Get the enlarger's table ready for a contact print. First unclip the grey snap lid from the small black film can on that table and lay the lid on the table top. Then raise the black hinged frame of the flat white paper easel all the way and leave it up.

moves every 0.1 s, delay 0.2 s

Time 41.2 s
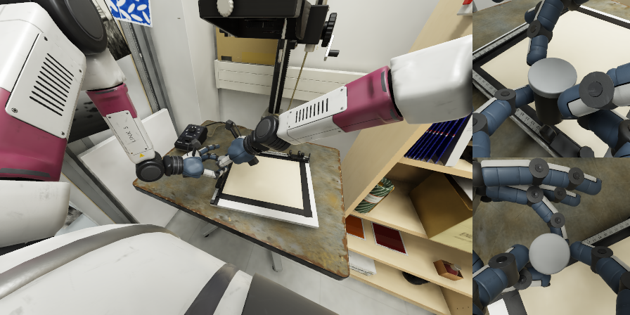C541 R488595356442571541558500581034t500471645i523599632m500523646r477599632e564507284 L485602356583538542542508410023t500522644i523422645m500481646r477422645e431501328

Ri500495504m500479492r500495504
Rt500517495i500495504m500477491r500495504
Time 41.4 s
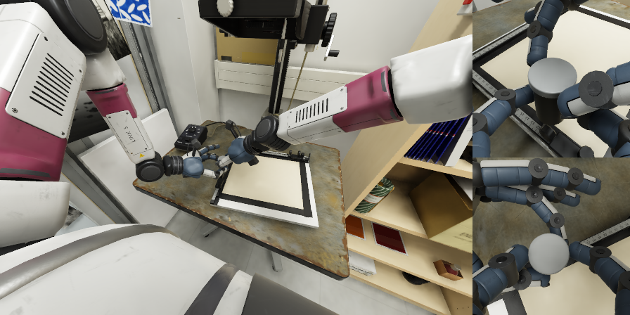C541 R488595356442571541558500581032t500473644i523598633m500522646r477598633e564507284 L485602356583538542542508410023t500522644i523422645m500481646r477422645e431501328

Rt500516495i500495504r500495504
Ri500496503r500496503
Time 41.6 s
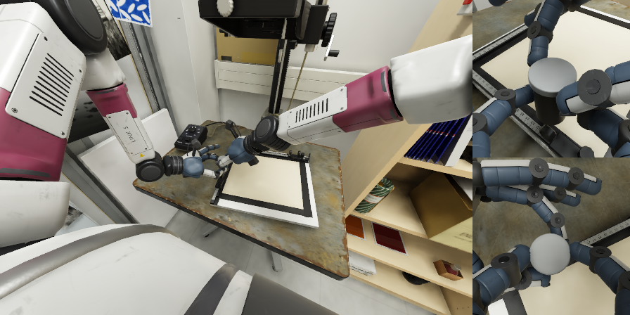C541 R488595356442571541558500582030t500474644i523595635m500522646r477595635e564507284 L485602356583538542542508410023t500522644i523422645m500481646r477422645e431501328

Ri500497502r500497502
Rt500521493m500470487 Lt500470485m500543474
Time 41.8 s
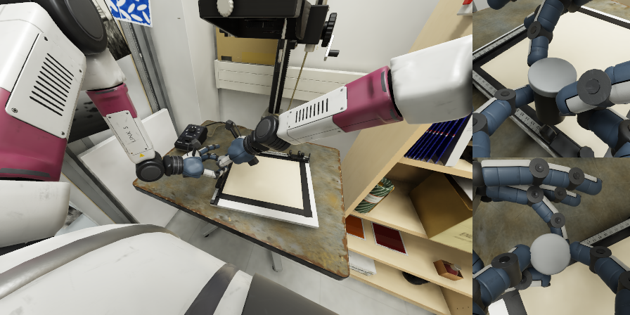C541 R488595356442571541558500582030t500474644i523592638m500522646r477592638e564507284 L485602356583538542542508409023t500522644i523422645m500481646r477422645e431501328

Rt500531486m500456474 Lt500466482m500547468
Rt500535482i500499500m500452468r500499500 Lt500466481m500548467
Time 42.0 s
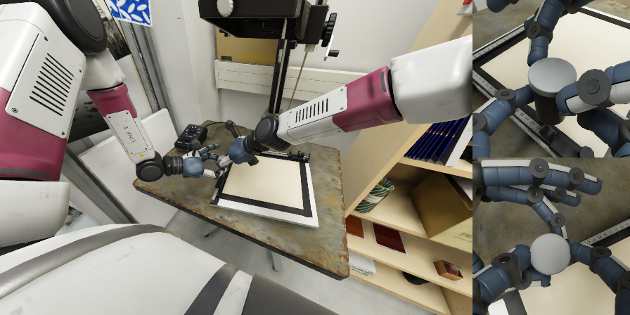C541 R488595356442571541558500582030t500474644i523590639m500522646r477590639e564507284 L485602356583538542542508409023t500522644i523422645m500481646r477422645e432501328

R500498500t500536482i500498501m500451467r500498501
R500496500i500497502r500497502
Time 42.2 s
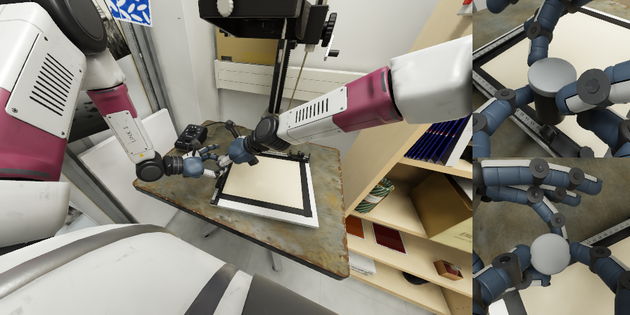C541 R488595356442571541558500582029t500475644i523589640m500522646r477589640e564507284 L485602356583538541542508409022t500521644i523422645m500481646r477422645e432501328

R500494500i500495503r500495503
R501493500i500496502r500496502
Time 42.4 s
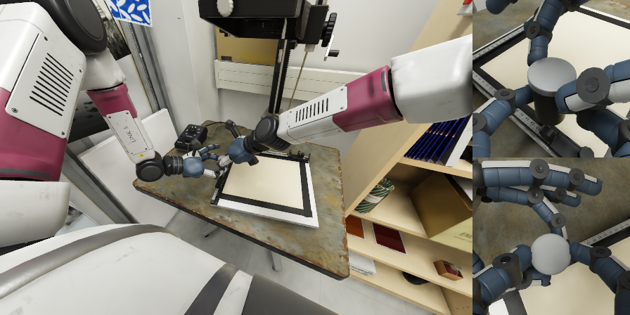C541 R488595356442571541558500582028t500476644i523588640m500522646r477588640e564507284 L485602356583538541542508409022t500521644i523422645m500481646r477422645e432501328

R501491500
R501490500i500498501r500498501
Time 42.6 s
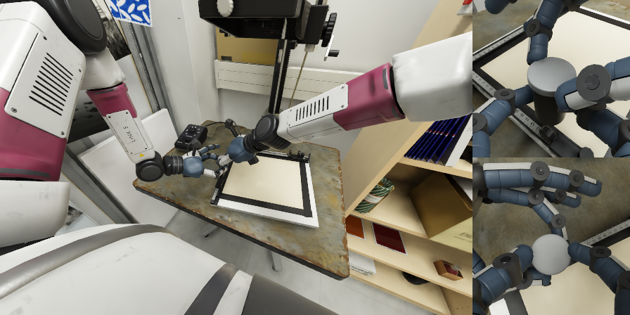C541 R488594356443571541558500582028t500476644i523585642m500522646r477585642e564506284 L485602356583538542542508409022t500521643i523422645m500481646r477422645e431501328

R500488500i500497501r500497501
R500492499
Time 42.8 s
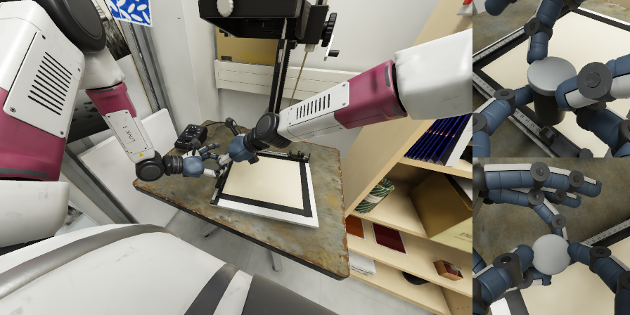C541 R488593356442571541558500581028t500476644i523583643m500522646r477583643e564506283 L485602356583538542542508410022t500521643i523422645m500481646r477422645e431500328

R500492500
R500493500i500497501r500497501
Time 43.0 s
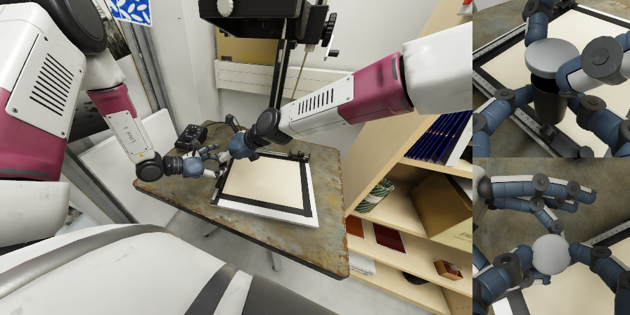C541 R488590356442571541558500581028t500476644i523581644m500522646r477581644e564504282 L485602356583538542542508410022t500521643i523422645m500481646r477422645e431501328

hold
hold
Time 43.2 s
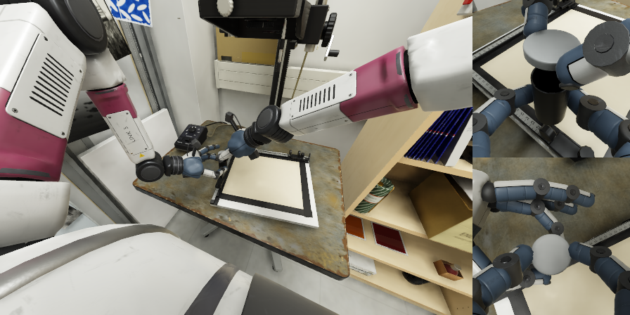C541 R488589356442571541558500581028t500476644i523580644m500522646r477580644e564503282 L485602356583538542542508410022t500521643i523422645m500481646r477422645e431501328

R500500500
hold
